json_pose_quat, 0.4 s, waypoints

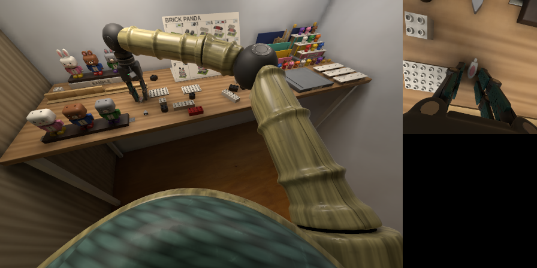R 593 451 780, 0 -1 -100, -46 89 -1, 32. Base. Head 15 50. Camera 125 20 1157, 62 17 -77, 26 -97 0
{"arm": {"position": [0.593, 0.451, 0.780], "rotation": [0.000, -0.238, 0.971, -0.004], "gripper": 0.032}, "base": [0.000, 0.000, 0.000], "head": [0.263, 0.872]}

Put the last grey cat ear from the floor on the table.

{"arm": {"position": [0.584, 0.441, 0.841]}}
